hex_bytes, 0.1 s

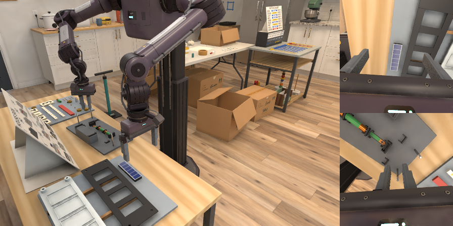R -440 512 1085, 0 100 0, -100 0 -2, 22. L -102 462 636, 0 100 0, -71 0 -71, 110. Base. Camera 618, -1 46 89, 100 1 0

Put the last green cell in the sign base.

73692D7D27FF807A1ACC4800800800800800800000800800800
